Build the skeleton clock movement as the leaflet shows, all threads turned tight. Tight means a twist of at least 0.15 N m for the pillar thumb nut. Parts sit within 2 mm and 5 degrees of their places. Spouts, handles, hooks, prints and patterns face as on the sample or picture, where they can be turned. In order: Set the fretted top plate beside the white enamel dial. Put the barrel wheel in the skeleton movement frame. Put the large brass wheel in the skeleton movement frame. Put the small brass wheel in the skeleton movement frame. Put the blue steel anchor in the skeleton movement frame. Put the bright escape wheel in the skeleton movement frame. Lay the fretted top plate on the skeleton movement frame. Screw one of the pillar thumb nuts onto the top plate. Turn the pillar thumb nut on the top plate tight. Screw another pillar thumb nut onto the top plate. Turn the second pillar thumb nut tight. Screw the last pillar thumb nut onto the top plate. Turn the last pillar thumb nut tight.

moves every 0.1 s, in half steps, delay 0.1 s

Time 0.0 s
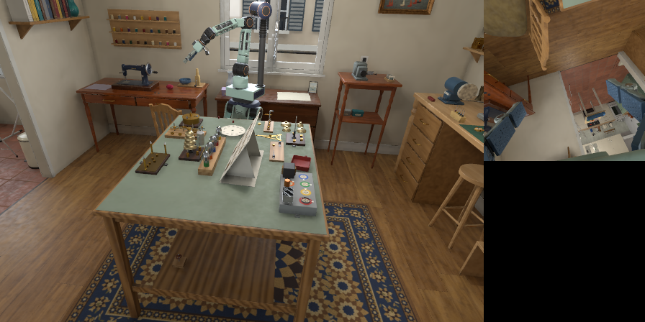C529 R392613847432573500492492401138e507548900

hold
R505502495
R517506488
R537514473499502494500
R557524456498502488500
R569530445500504486500
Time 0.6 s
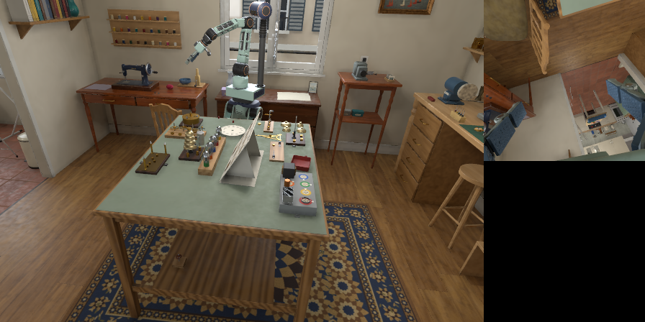C529 R397616842434575500491492401138e508548900

R577532442500504484500
R581534439498504484500
R581534439498504484500
R581532437498504484500
R580534435498504482500
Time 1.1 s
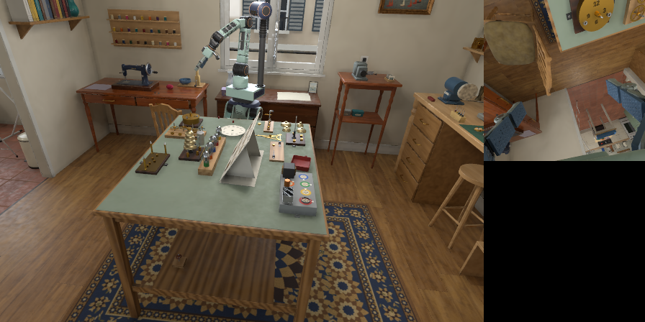C529 R419625826444583502486492401138e506546897

R581534437498502482500
R581534437498502484500
R581532437498504484500
R581534437498504482500
R579534439498502482500
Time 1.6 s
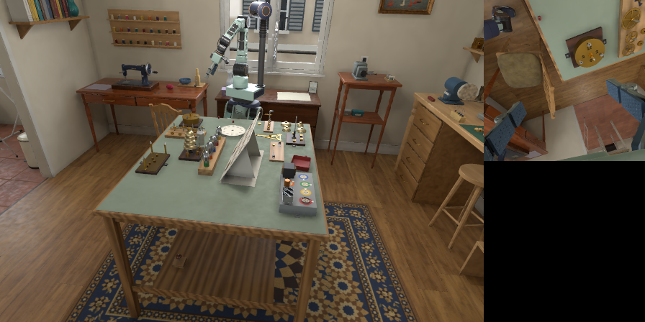C529 R441634808457590502481493402138e501545887

R579534439498502484500
R582536437498504484500
R580536435498504484500
R579536437498504484500
R579536439496502484500
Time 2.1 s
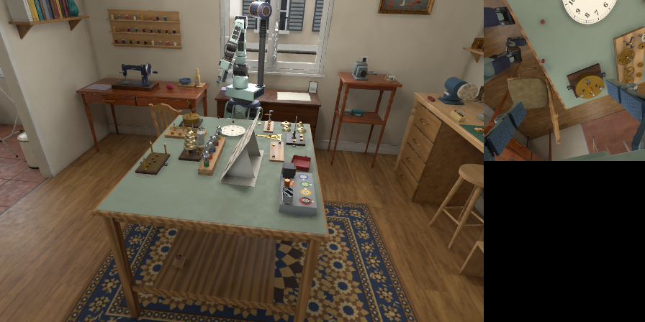C529 R463643791470595503477495403138e497544872

R581538439496502484500
R581538437496504482500
R579538437496504484500
R579538437494504485500
R581540439494502485500
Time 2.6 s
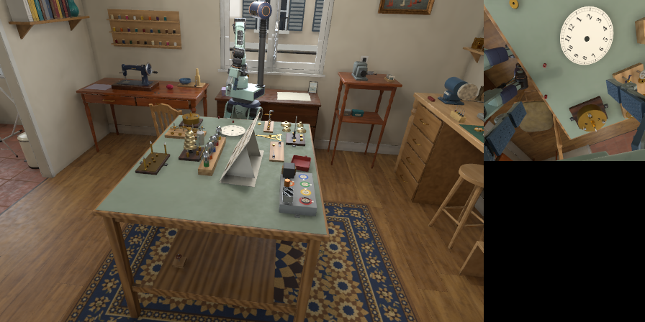C529 R485654775484599501472496404138e495547855

R579540439494502485500
R579540437494504485500
R579540437494504485500
R577540440496504484500
R579540439496504482500
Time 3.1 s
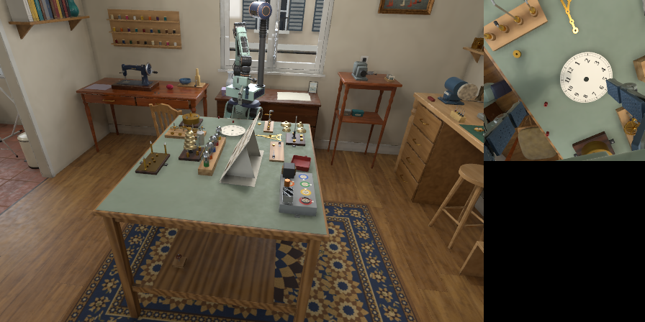C529 R507665758498600497468497405138e495553838

R577542440494504485500
R577542440494502485500
R579540439494502485500
R579540437494504485500
R579542437494504485500
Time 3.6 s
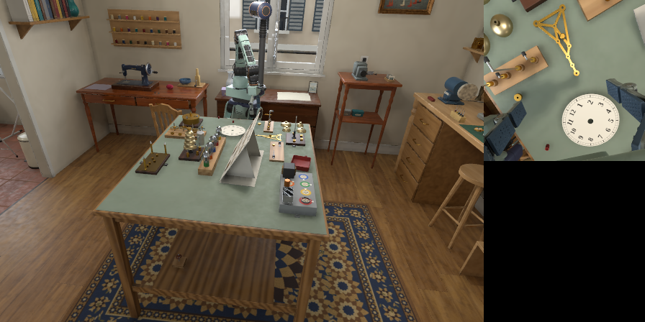C529 R529676741512599494465499406138e498564821

R579542437494504485500
R575540440494504483500
R569538443494504483500
R553528455494504489500
R537518471495502495500
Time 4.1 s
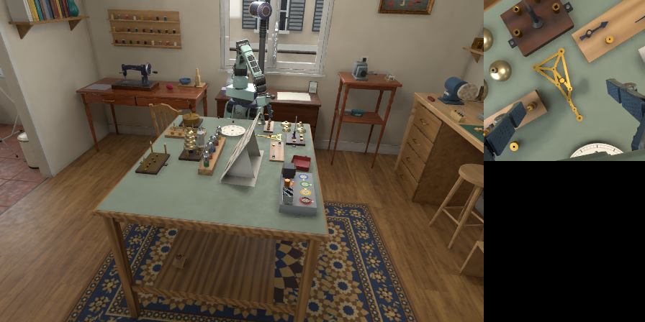C529 R549687725525596490461501408138e502579806

R520508483
hold
R500500498
hold
R500500500500500500460
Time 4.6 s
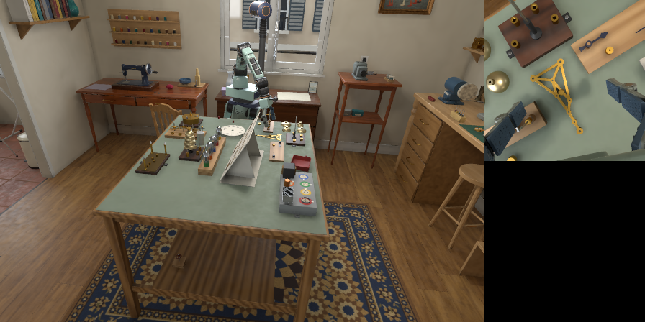C529 R552689722526596488461500408138e504583803

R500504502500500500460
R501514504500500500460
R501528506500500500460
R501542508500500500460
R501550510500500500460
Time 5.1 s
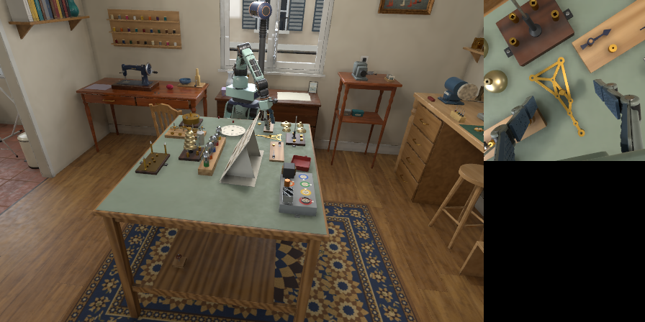C529 R553693723526596488461500408098e504584803

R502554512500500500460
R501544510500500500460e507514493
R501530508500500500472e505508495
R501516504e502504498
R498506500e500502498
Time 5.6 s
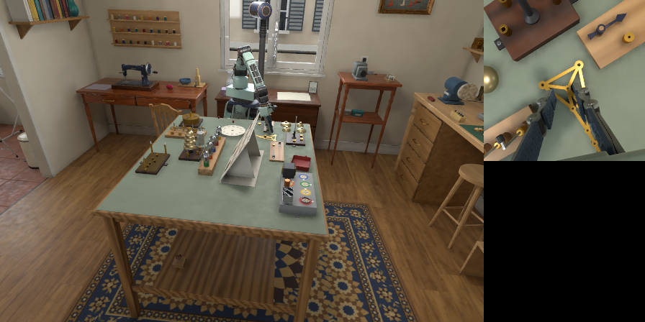C529 R553705726527596489461500408034e505588800

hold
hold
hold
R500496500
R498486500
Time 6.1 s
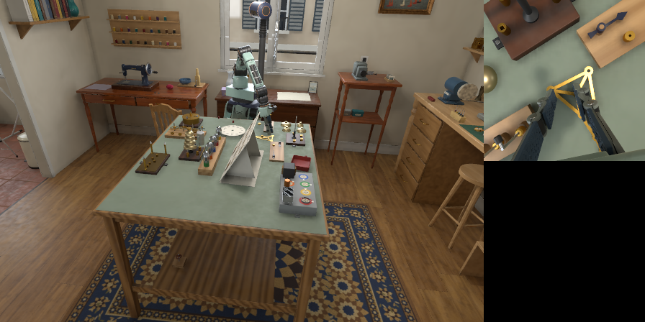C529 R553705726526596488461500408034e505588800

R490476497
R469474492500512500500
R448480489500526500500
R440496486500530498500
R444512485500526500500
